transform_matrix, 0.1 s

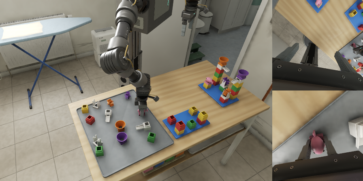R 257 -435 20, 0 0 -100, 59 -81 0, 37. L 317 -12 411, 0 0 -100, 0 -100 0, 110. Base. Camera 656 -1144 953, -39 62 -68, 85 53 1
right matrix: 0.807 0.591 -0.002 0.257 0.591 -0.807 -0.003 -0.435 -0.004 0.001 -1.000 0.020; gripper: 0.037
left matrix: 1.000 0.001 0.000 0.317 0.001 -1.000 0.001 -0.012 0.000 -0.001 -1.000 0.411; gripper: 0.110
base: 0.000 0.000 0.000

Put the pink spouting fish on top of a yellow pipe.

right matrix: 0.840 0.543 -0.002 0.267 0.543 -0.840 -0.002 -0.430 -0.003 0.001 -1.000 0.043; gripper: 0.029
left matrix: 1.000 0.001 0.000 0.317 0.001 -1.000 0.001 -0.012 0.000 -0.001 -1.000 0.412
